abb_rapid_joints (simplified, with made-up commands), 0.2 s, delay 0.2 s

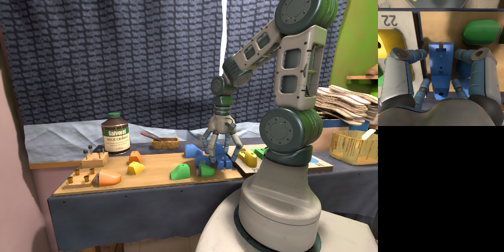R joints 90 -66 -6 138 0 48 -20, 282 -264 45, 0 0 -100, 100 -7 0, 91, tips 0 -55 157, 55 0 157, 0 55 157, -55 0 157. Torso joints 446. Base. Camera 55 339 324, 51 -82 -25, -85 -53 1
MoveAbsJ [90.2,-66.4,-6.3,138.5,-0.1,47.8,-20.0], v10, fine, tool0;
g_MoveTo 91.0;
Set_thumb [0.0,-55.1,157.1];
Set_index [54.7,0.0,157.4];
Set_middle [0.0,54.8,157.5];
Set_ring [-54.6,0.0,157.5];
Set_torso [446.3];
Set_base [0.0,0.0,0.0];

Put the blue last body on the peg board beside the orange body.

MoveAbsJ [94.2,-71.3,-2.2,137.2,-0.1,45.0,-18.8], v100, fine, tool0;
g_MoveTo 83.6;
Set_thumb [0.0,-52.1,157.1];
Set_index [52.7,0.0,157.4];
Set_middle [0.0,52.8,157.5];
Set_ring [-52.6,0.0,157.5];
Set_base [0.2,0.0,0.0];
